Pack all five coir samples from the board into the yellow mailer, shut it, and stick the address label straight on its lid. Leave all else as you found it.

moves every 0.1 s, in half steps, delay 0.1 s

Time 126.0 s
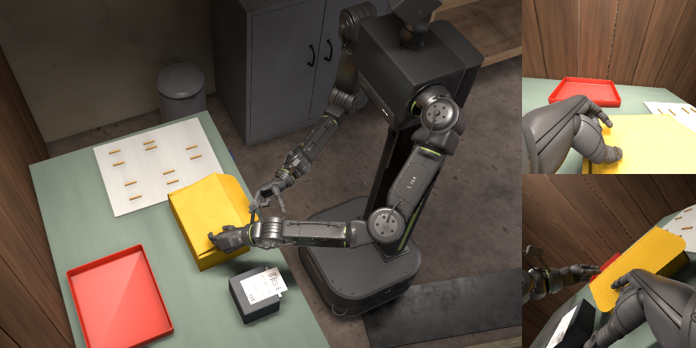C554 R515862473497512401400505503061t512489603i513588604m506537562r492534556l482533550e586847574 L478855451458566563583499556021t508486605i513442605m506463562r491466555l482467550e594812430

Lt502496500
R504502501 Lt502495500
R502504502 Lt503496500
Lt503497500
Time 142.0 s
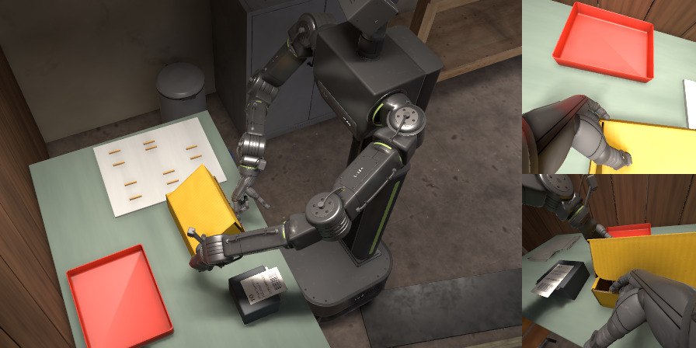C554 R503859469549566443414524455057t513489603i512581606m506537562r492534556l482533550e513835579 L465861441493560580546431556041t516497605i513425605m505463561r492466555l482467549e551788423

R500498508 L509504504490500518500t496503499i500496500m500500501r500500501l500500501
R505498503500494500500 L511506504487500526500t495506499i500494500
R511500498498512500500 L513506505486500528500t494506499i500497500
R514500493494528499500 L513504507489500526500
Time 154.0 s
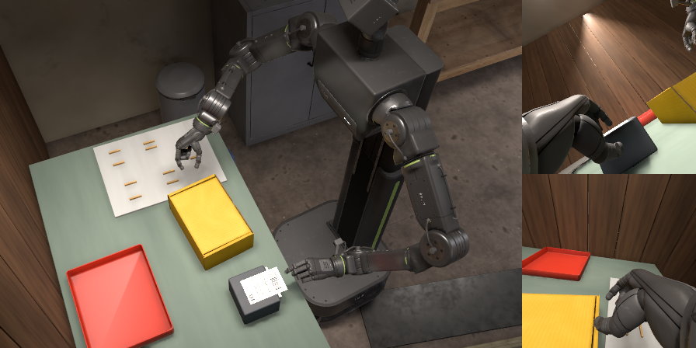C554 R456843501507585447401500488018t513518604i513561605m506537563r492534556l482533550e502821598 L532868425417554491551583523018t513482604i513439605m505463563r492466556l482467551e624807414

L506502491
hold
hold
hold
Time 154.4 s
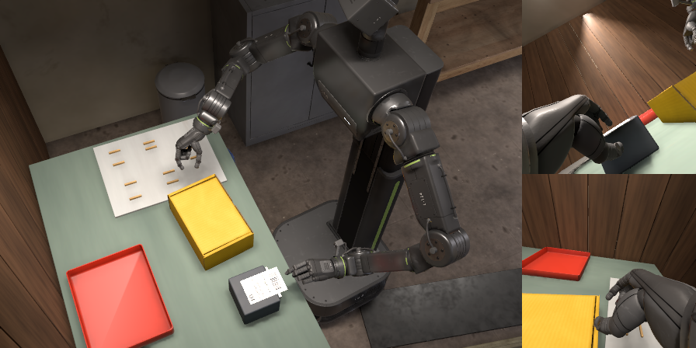C554 R456843501507585447401500488018t513518604i513561605m506537563r492534556l482533550e502821598 L532868424417554491551583523018t513482604i513439605m505463563r492466556l482467551e624807414

hold
L485498491t500496500i500504500
L469496484500502500500e474506495
L454496477i500504500
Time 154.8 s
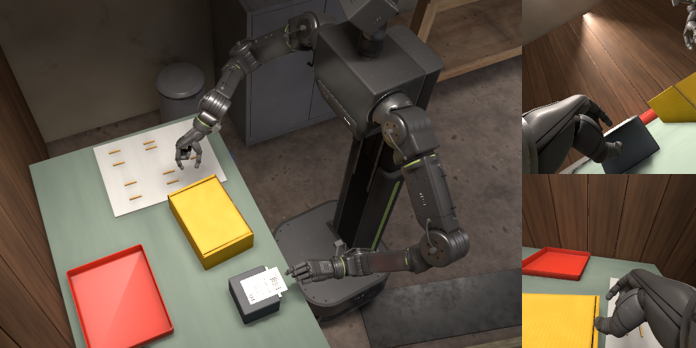C554 R456843501507585447401500488018t513518604i513561605m506537563r492534556l482533550e502821598 L530868423417554491551583523014t513479604i513442605m505463563r492466556l482467551e623807413

L454496477500502498500t500497500i500504500
L467498483i500504500
L482498490t500497500i500504500
Lt500497500i500504500
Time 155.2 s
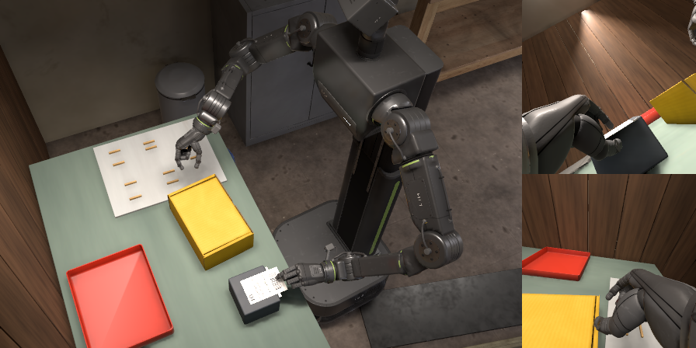C554 R456843501507585447401500488018t513518604i513561605m506537563r492534556l482533550e502821598 L524868420417555492552582523009t513476604i513446605m505463563r492466556l482467551e620807413

Lt500497500i500504500
Lt500497500i500505500
Lt499497500i500505500
Lt500497500i501505500
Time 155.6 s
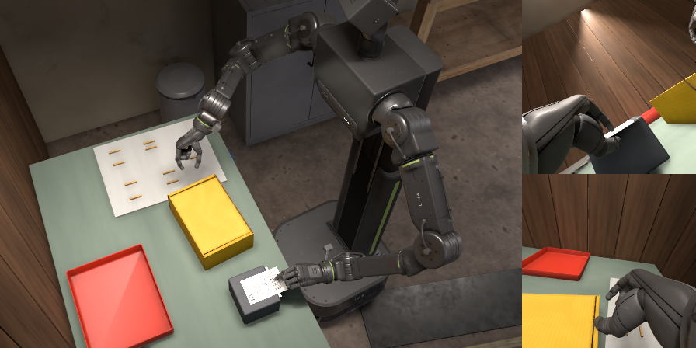C554 R456843501507585447401500488018t513518604i513561605m506537563r492534556l482533550e502821598 L524867420417555492552582523003t513473604i513452605m505463563r492466556l482467551e620807413

Lt500497500i501505500
Lt500497500i501505499
Lt500497501i500501500
Lt500496500
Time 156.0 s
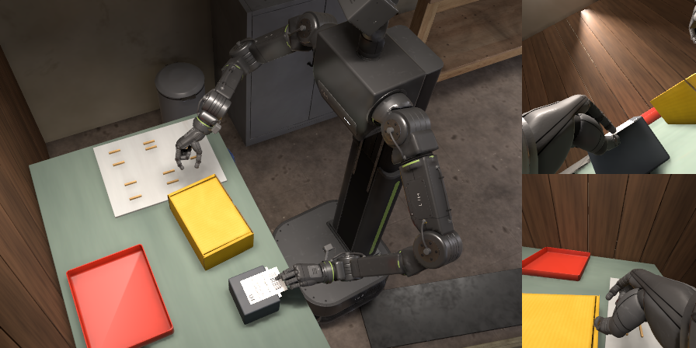C554 R456843501507585447401500488018t513518604i513561605m506537563r492534556l482533550e502821598 L524867420417555492552582523000t513470605i514455606m505463563r492466556l482467551e620807413

L502498498t500498499i500503499r500500499l500500499
L500480498i501506498m500500498r500500498l500500498
L496456497
L493428495t500498500m500500497r500500498
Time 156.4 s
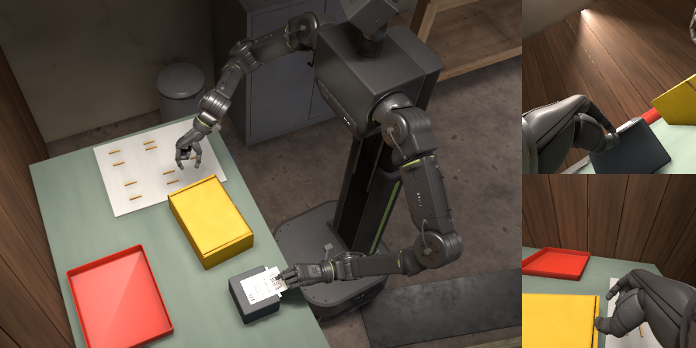C554 R456843501507585447401500488018t513518604i513561605m506537563r492534556l482533550e502821598 L523865420417555492552582523000t513469604i514457605m505463561r492466554l482467549e621806412

L489408494i500501500l500500499
L485390493t501497499
L478386498t500498499i500501499
L461398523500498502500t500499499i500502499
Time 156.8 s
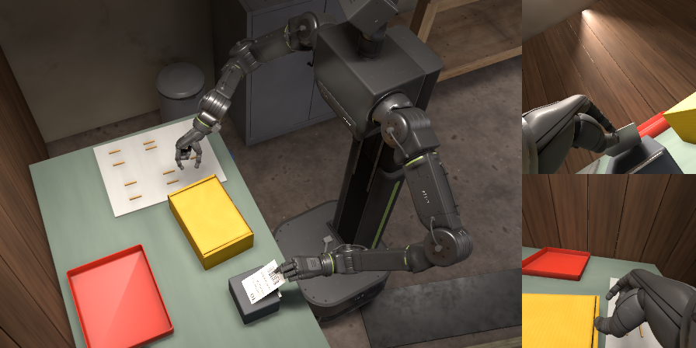C554 R456843501507585447401500488018t513518604i513561605m506537563r492534556l482533550e502821598 L521849419417556491553582523000t513468604i514458605m505463559r492466553l482467548e624796409

L441418552500496502500
L423446581500494502500e442552507
L411472601500492500500t500499500e417582518
L407488612500492500500r500499499e396600531
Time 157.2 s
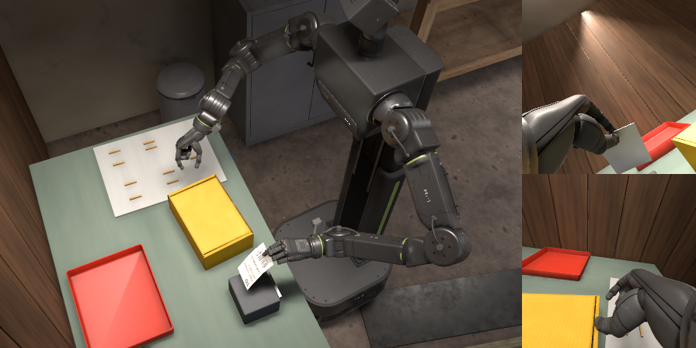C554 R456843501507585447401500488018t513518604i513561605m506537563r492534556l482533550e502821598 L509839429417555489551582525000t513469604i514458605m505463559r492466553l482467548e619800409

L406494618500492500500e386606543
L405496620500492500500e377604557
L405496622500490500500e370598570
L405498622500490500500e366590582
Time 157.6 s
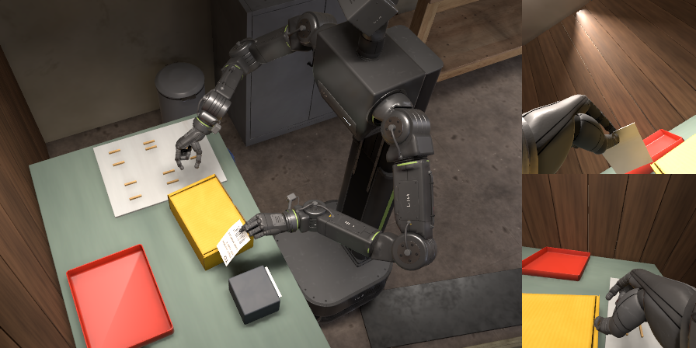C554 R456843501507585447401500488018t513518604i513561605m506537563r492534556l482533550e502821598 L493838447418555484550582527000t513469604i514458605m505463559r492465552l482467548e602816416

L405498622500490500500e364578594
L405500620500492500500e368566603
L413506613500492500500e377552606
L442532588
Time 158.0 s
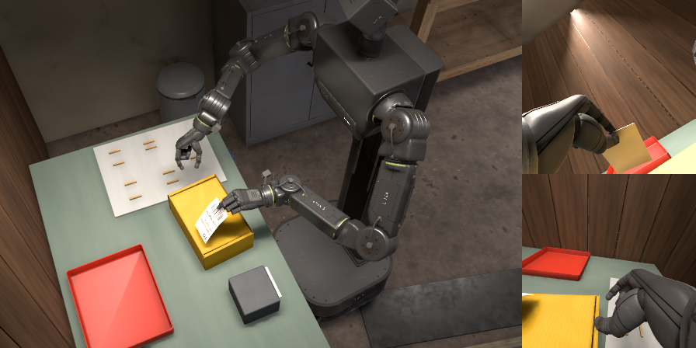C554 R456843501507585447401500488018t513518604i513561605m506537563r492534556l482533550e502821598 L478838466419555480548582530000t513469604i514458605m505463559r492465552l482467548e583827430

L478558561500496500500
L513572539
L535574529
L542568525
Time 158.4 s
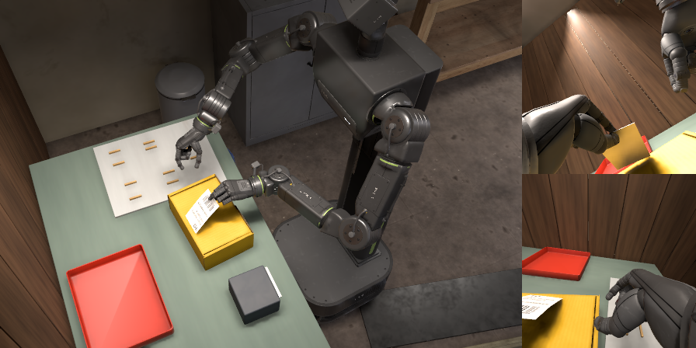C554 R456843501507585447401500488018t513518604i513561605m506537563r492534556l482533550e502821598 L476848474419555478548582530000t513469604i514458605m505463559r492465552l482467548e579832439

L541562520e510518522
L534554515
L526546511e506514524
L517532505e504512521
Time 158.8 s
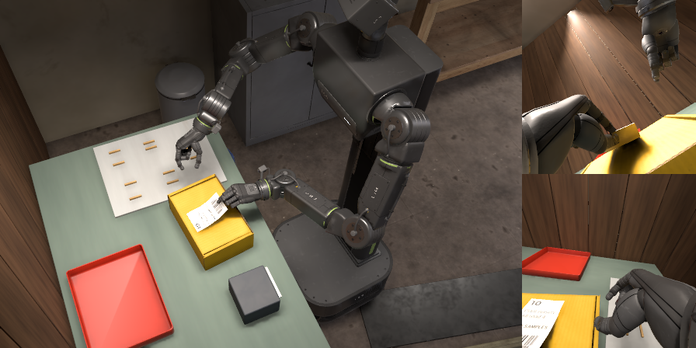C554 R456843501507585447401500487018t513518604i513561605m506537563r492534556l482533550e501821597 L481857477419555478548582530000t513469604i514458605m505463559r492465552l482467548e582835441

Le500508518
hold
hold
hold
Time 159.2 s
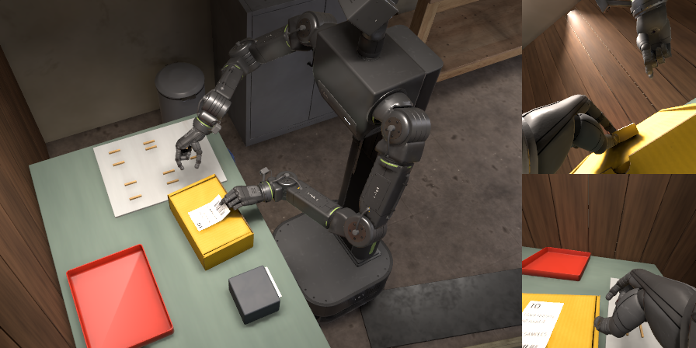C554 R456843501507585447401500487018t513518604i513561605m506537563r492534556l482533550e502821597 L482859477419555478548582531000t513469604i514458605m505463559r492465552l482467548e584836443

hold
hold
Li501502500
L504498503
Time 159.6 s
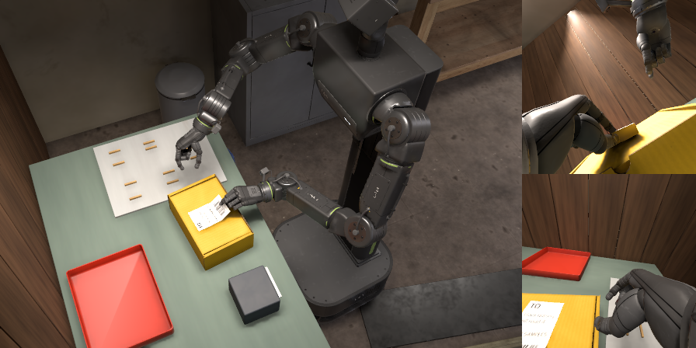C554 R456843501507585447401500487018t513518604i513561605m506537563r492534556l482533550e502821597 L482859477419555478548582531000t513469604i514458605m505463559r492465552l482467548e584836443

hold
Li500502499
hold
hold
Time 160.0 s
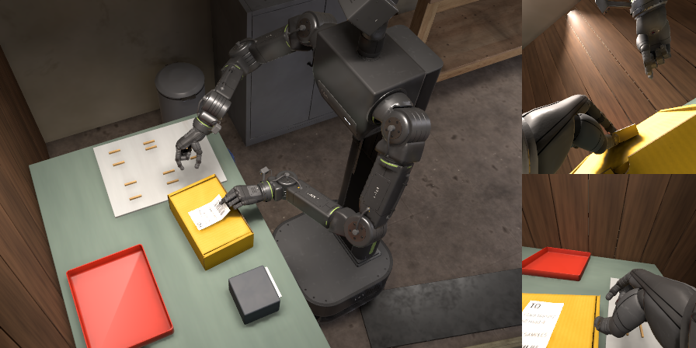C554 R456843501507585447401500487018t513518604i513561605m506537563r492534556l482533550e502821597 L482859478419555478548582531000t513469604i515459605m505463559r492465552l482467548e584836443

hold
R513506478
R520514453500500498500
R532524421501500496500
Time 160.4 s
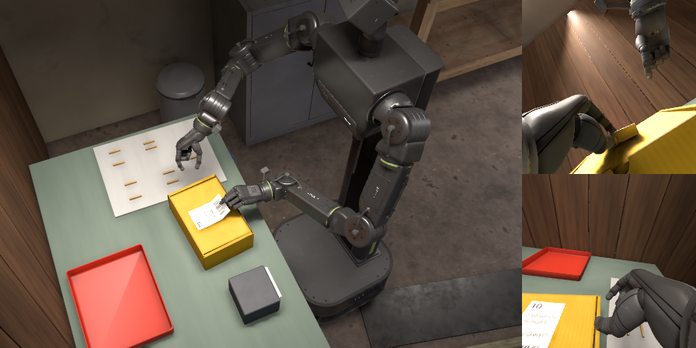C554 R457844499507585447401500487018t513518604i513561605m506537563r492534556l482533550e502822595 L482859478419555478548582531000t513469604i515459605m505463559r492465552l482467548e584836443

R539530398
R543536384501498494500e500530398
R546538381e503526394
R542546390501498496500
